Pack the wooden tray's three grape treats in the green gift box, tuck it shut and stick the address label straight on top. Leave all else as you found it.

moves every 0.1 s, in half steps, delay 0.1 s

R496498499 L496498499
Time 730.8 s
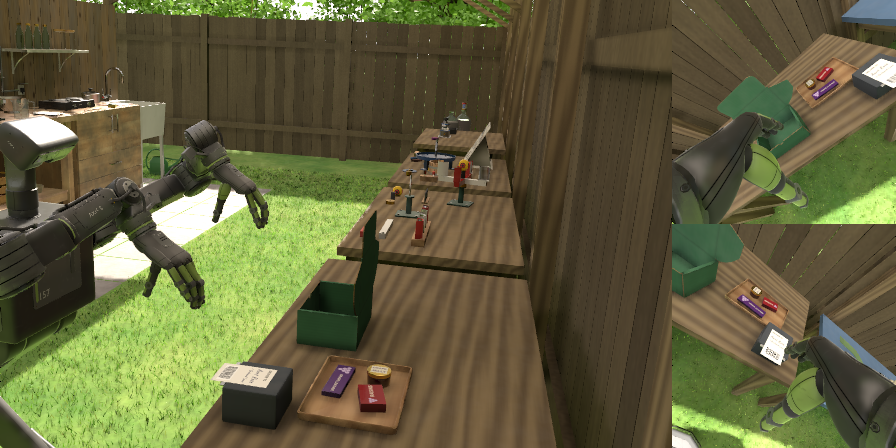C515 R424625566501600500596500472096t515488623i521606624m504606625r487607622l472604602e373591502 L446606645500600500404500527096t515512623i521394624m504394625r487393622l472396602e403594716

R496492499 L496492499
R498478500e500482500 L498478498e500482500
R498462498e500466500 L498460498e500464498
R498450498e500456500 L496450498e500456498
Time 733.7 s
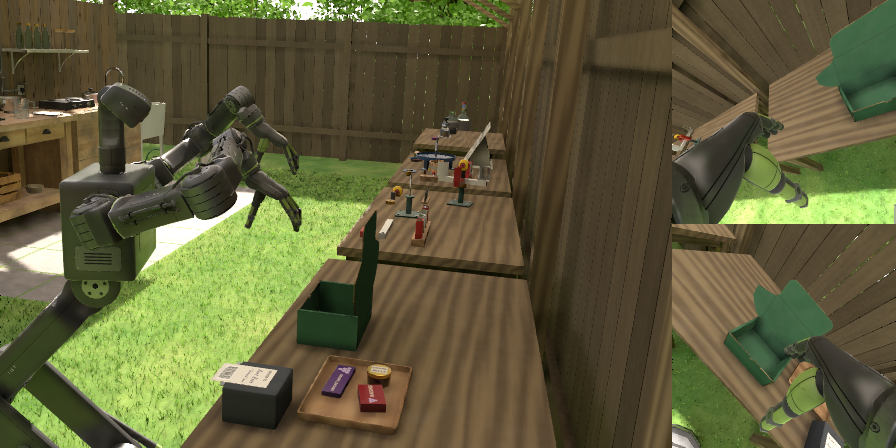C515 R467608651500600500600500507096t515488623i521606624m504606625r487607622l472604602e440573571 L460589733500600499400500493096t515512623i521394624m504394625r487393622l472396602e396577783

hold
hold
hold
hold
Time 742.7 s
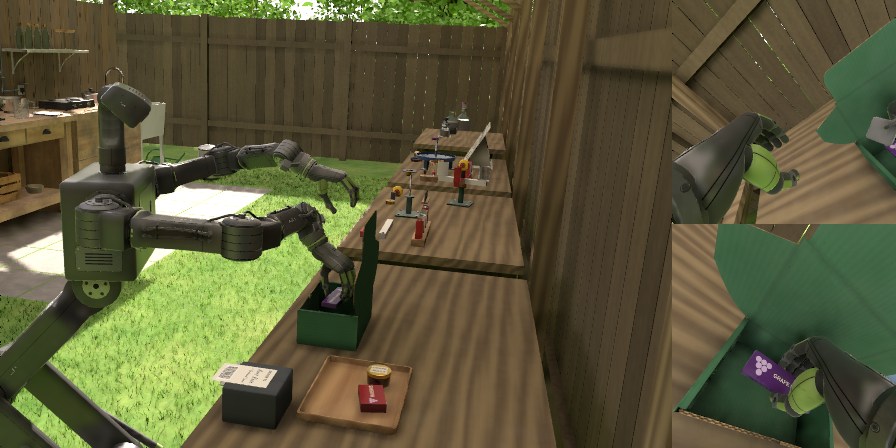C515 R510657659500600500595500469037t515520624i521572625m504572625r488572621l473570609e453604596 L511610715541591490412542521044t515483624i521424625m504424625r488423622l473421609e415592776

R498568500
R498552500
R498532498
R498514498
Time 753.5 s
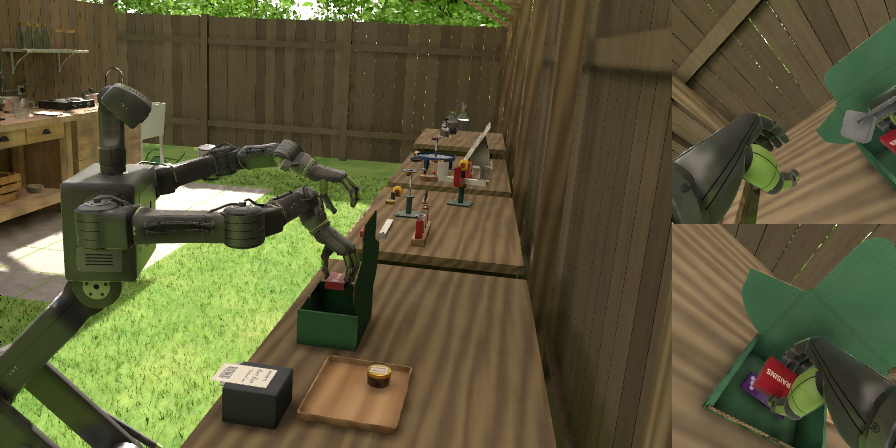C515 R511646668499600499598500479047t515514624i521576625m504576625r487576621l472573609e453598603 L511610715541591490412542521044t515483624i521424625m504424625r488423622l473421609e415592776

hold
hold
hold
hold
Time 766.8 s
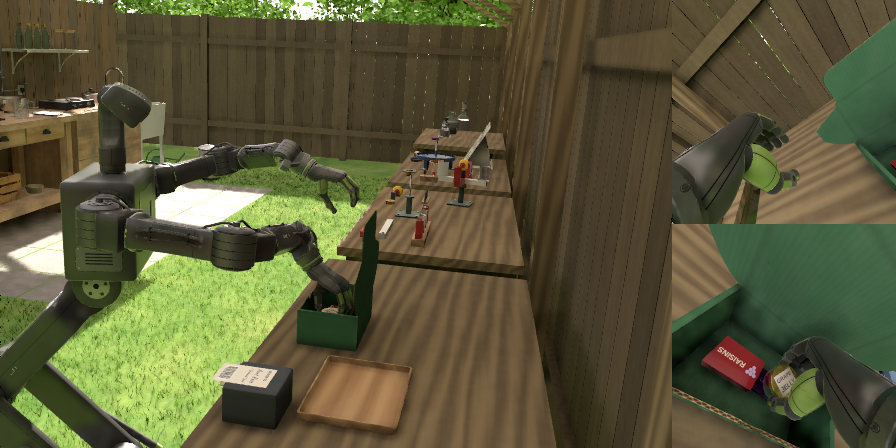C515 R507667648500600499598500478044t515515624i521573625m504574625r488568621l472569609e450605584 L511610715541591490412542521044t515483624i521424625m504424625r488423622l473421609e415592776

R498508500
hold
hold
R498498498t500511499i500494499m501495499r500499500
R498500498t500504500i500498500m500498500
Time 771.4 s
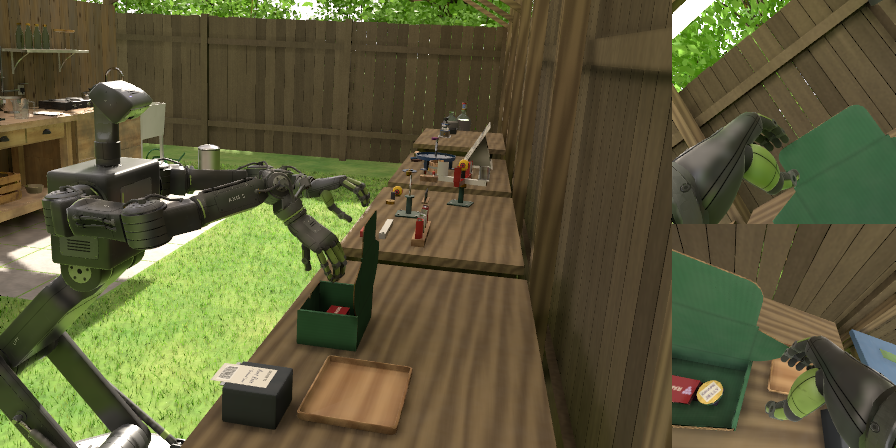C515 R501624615511596525588502453065t515507624i521587626m504587626r487587622l472589609e407592577 L520601668573563473439577517044t515483624i521424625m504424625r488423622l473421609e448602758

R540486441548496474500 L512480451495494491500
R534492452544496475500 L505488474
R529492463535496480500
R515496480520498488500
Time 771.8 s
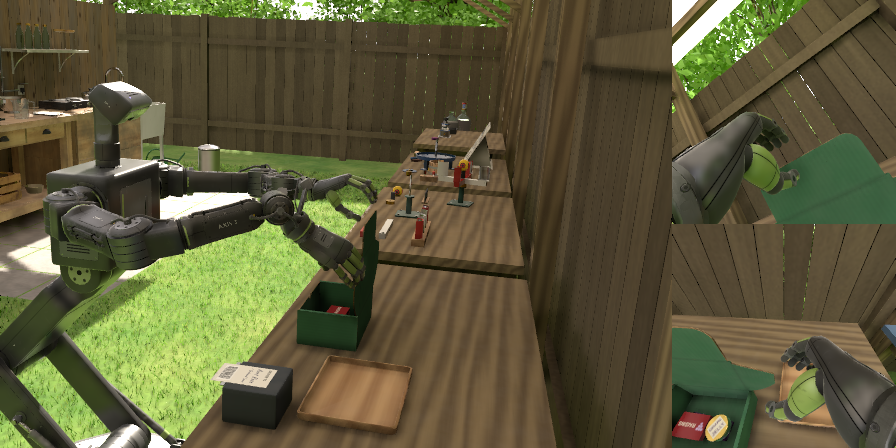C515 R510619603526579556591501458065t515507624i521587626m504587626r488587622l472589609e402601571 L523597656578557475444582512044t515483624i521424625m504424625r488423622l473421609e450602745

R504496497507500495500
R498496504
hold
R498498504t500506500i500494500m500494500r500494500l500496500 L500500502
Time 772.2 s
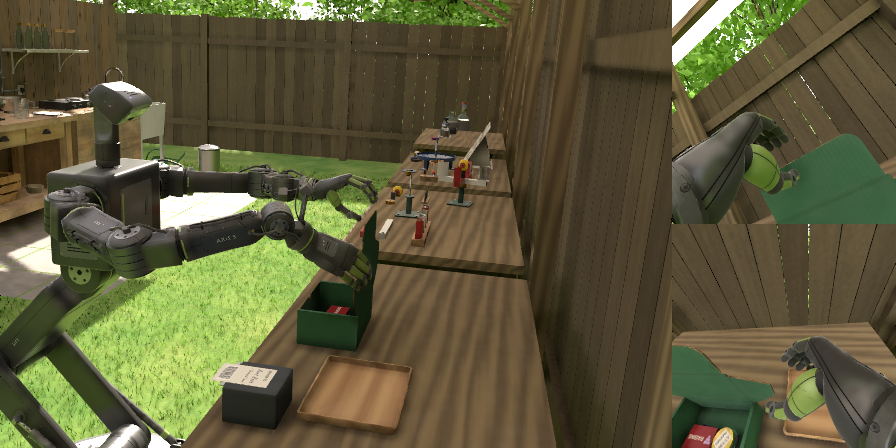C515 R513619600529572563591500458065t515507624i521587626m504587626r488587622l472589609e402604571 L523597657578557475444582512044t515483624i521424625m504424625r488423622l473421609e450602745

R499504508t500512500i500488500m500488500r500488500l500490500 L510516501500502500500
R502508512t500512500m500488500r500488500l500490500 L516532502
R504510517t500511500i500489500m500488500r500489500l500490499 L514540504
R502508516t500503500i500495500m500494500r500495500l500496500 L504536502
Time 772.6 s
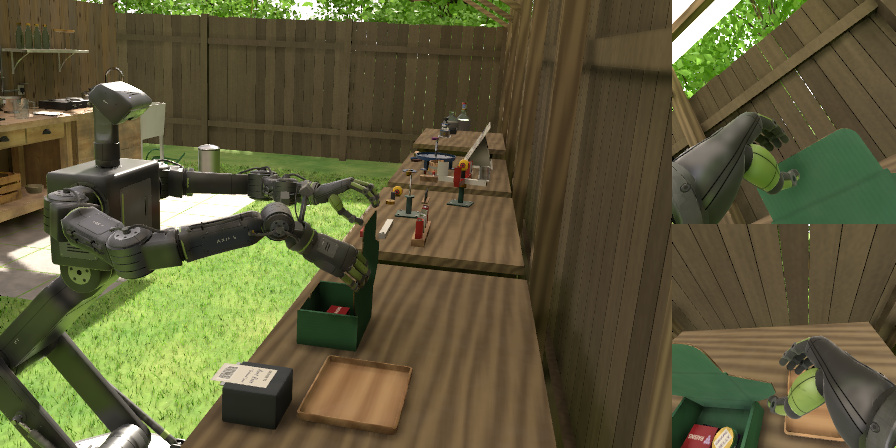C515 R513620601529572563591500458046t515516624i521577626m504577626r488577622l472580610e402605572 L525601656578557474444582512044t515483624i521424625m504424625r488423622l473421609e450604745

Rt500502500i500496500m500496500r500496500l500496500 L498522502
Rt500503500l500497500
R498496502t500503499i500497499m500498499r500499500 L498498502
Rt500503500i500499500m500500499
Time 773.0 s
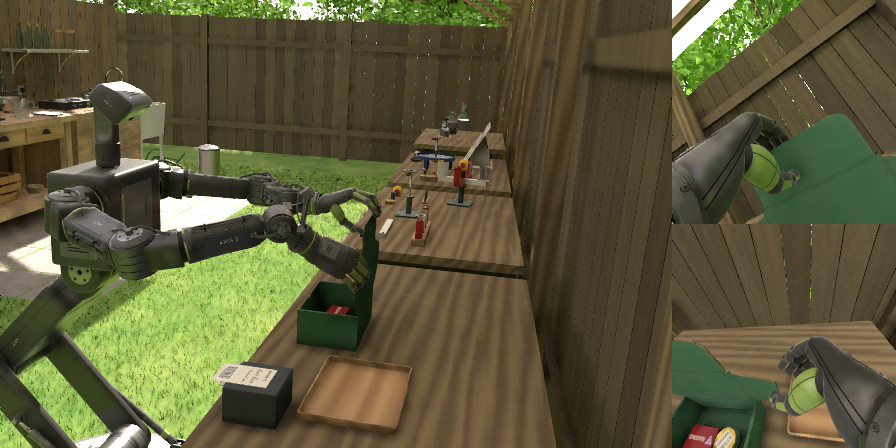C515 R514621603529572563591500458035t515521624i521571626m504571626r488571622l472574609e403605572 L526606656578557474444582512044t515483624i521424625m504424625r488423622l473421609e450608745

Lt500495500i500505500m500504500r500505500l500505500
Rm500501500
Lm500504500r500505500l500505500
Lt500496500i500505500m500504500r500505500l500505500
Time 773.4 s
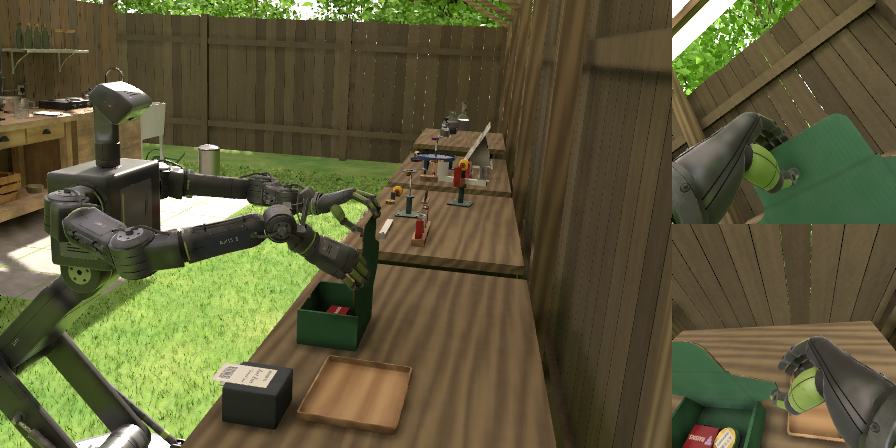C515 R514621603529572563591500458032t515524624i521570626m504570625r488571622l472573609e403605572 L526606656578557474444582512037t515480624i521428625m504427625r488426622l473424609e450608745

Lt500496500m500504500r500505500l500505500
Li500505500m500504500r500505500l500505500
Lt500496500i500505500m500504500r500505500l500499500
Lt500496500i500505500m500504500r500505500l500499500
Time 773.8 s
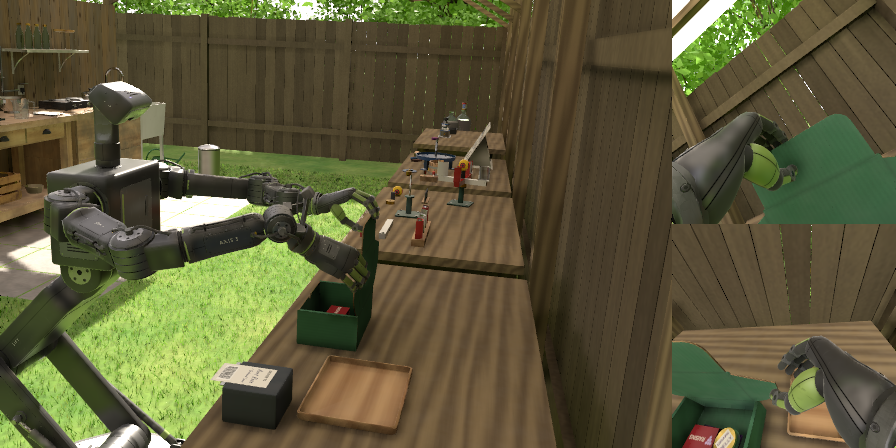C515 R514621603529572563591500458032t515524624i521570626m504571625r488571622l472573609e403605572 L526606656578557474444582512028t515475624i521432625m504431625r488432622l473430609e450608745

Lt500496500i500501500m500504500r500505500
Lt500496500i500499500m500504500r500505500
Lt500496500i500498500m500504500r500505500
Lt500496500m500504500r500505500
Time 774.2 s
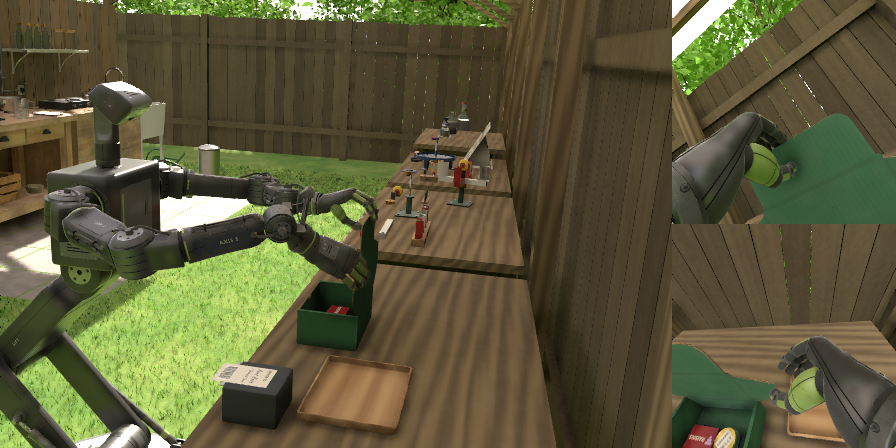C515 R514621603529572563591500458032t515524624i521570626m504571625r488571622l472573609e403605572 L526606656578557474444582512020t515471624i521435625m504436625r488438622l473429609e450608745

Lt500496500m500504500r500505500
Lt500501500m500504500r500500499
Lt500501500m500504500
Lm500504500r500499499
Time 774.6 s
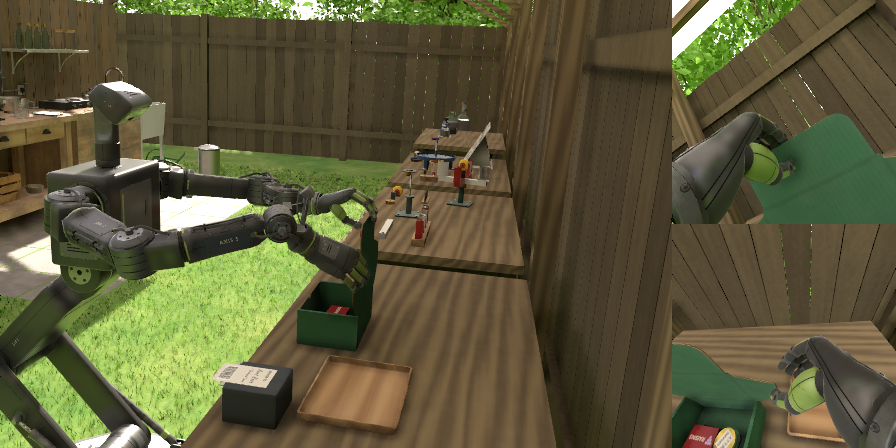C515 R514621603529572563591500458032t515524624i521570626m504571625r488571622l472573609e403605572 L526606656578557474444582513016t515469625i521434625m504441625r487442622l472429609e450608745

Lm500504500
Lm500504500
Lt500499500i500501500m499500500r500499500
Lt501492498i500504499m500501499r500500501
Lt501485496i500507498m500502498r500501500l500501500
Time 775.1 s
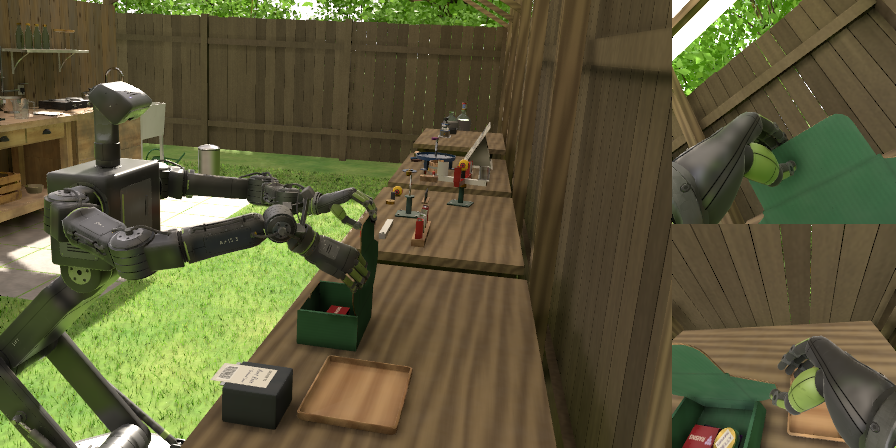C515 R514621603529572563591500458032t515524624i521570626m504571625r488571622l472573609e403605572 L526606656578557474444582512015t515469625i521434625m504445626r487440621l472429609e450608745

Lt501483494i500508497m501504497
L496498503500500498500t501486495m501506497r500503499
L483498506499500494500i500506499m500507497l500501500
L473500509498500488500m500507497e496512516
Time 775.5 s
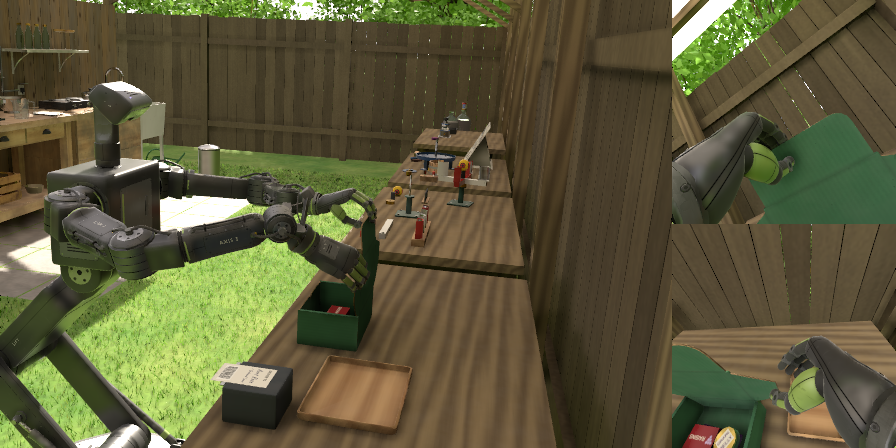C515 R514621603529572563591500458032t515524624i521570626m504571625r488571622l472573609e403605572 L526606657578557474444582513006t516463623i521439624m504445625r487441621l472429609e450608745

L466502510496500483500t501490497r500502499l500501500e496516516
L464506511494500481500
L468512510495500479500
L473512509495500477500
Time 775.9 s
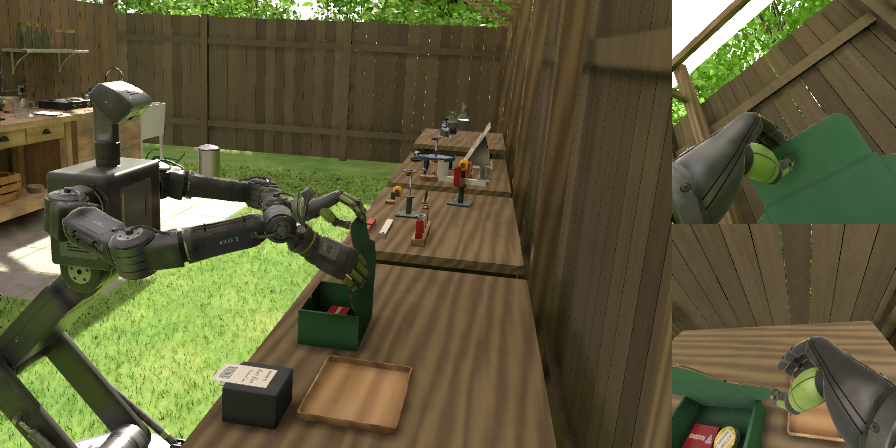C515 R514621603529572563591500458032t515524624i521570626m504571625r488571622l472573609e403605572 L519607658584546472455589510005t516463623i521440624m504445625r487442621l472430609e449611749

L477518509493500475500t500489497i499505499m501507497l500501500
L477526507493500473500
L481536508494500471500e490540497
L485544506492498471500t500491497i500507498m500509496l501501500e489542493
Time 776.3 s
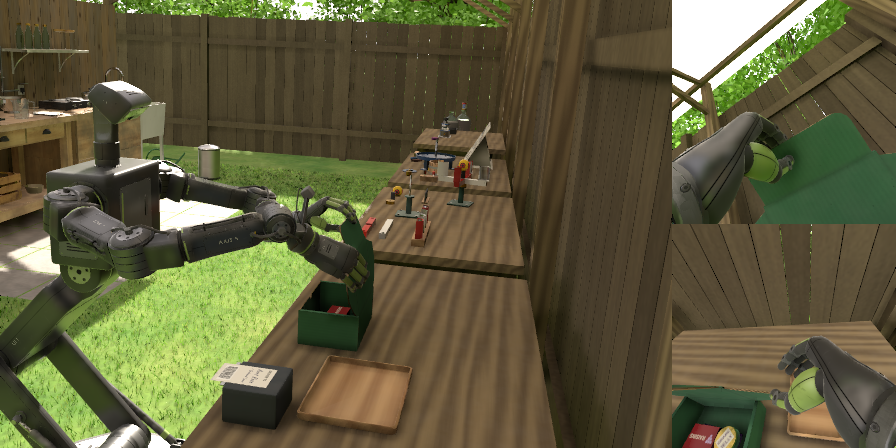C515 R514621603529572563591500458032t515524624i521570626m504571625r488571622l472573609e403605572 L513609659591528470473596507004t515460623i521439625m505445626r487441621l472431609e447619751

L493550505492498471500e490544487
L498554504493500473500e490542483
L500552502495500477500t500497499m500510495r501503499l500501500
L502548502496500481500i500503499m501511495
